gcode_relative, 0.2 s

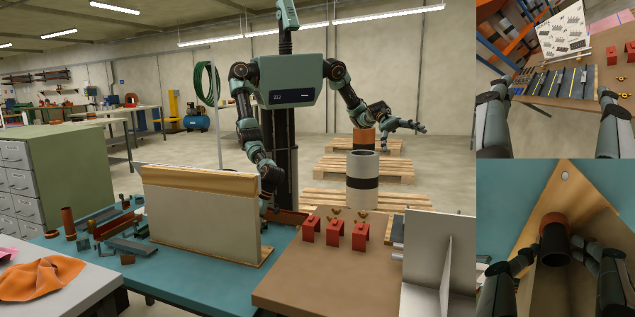R 535 -337 75, -2 -43 -90, 100 -5 1, 47, tips 0 -32 146, 12 31 146, -12 32 146. L 536 288 365, 91 -14 -39, -34 -79 -52, 126, tips 0 75 145, 12 -74 147, -12 -74 147. Base. Camera 1594 -545 614, -96 17 -23, 19 98 -6

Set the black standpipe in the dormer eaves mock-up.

T1 G91 G1 X0.0 Y0.0 Z0.0 A0.0 B0.0 C0.0 S60.7
T1 M100 (thumb) 0.0 -1.3 0.0
T1 M100 (index) 0.0 1.1 0.0
